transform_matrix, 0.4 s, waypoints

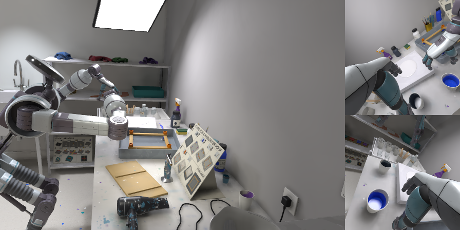R 608 255 909, 1 0 -100, 55 84 1, 91, tips 21 2 154, 30 113 155, 5 114 154. L 564 464 1046, 0 1 -100, -99 17 0, 119, tips 21 14 152, 30 -130 154, 6 -130 154. Base. Camera 422 -1787 1560, 29 92 -27, 96 -28 8
right matrix: -0.838 0.546 0.013 0.608 0.546 0.838 0.003 0.255 -0.009 0.009 -1.000 0.909; gripper: 0.091; thumb: 0.021 0.002 0.154; index: 0.030 0.113 0.155; middle: 0.005 0.114 0.154
left matrix: -0.169 -0.986 0.002 0.564 -0.986 0.169 0.005 0.464 -0.005 -0.001 -1.000 1.046; gripper: 0.119; thumb: 0.021 0.014 0.152; index: 0.030 -0.130 0.154; middle: 0.006 -0.130 0.154
base: 0.000 0.000 0.000

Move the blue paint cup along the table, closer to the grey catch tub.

right matrix: -0.873 0.488 0.008 0.540 0.488 0.873 0.000 0.284 -0.007 0.004 -1.000 0.900; thumb: 0.021 0.003 0.154; middle: 0.006 0.113 0.154
left matrix: -0.169 -0.986 0.003 0.564 -0.986 0.169 0.005 0.463 -0.005 -0.002 -1.000 1.046
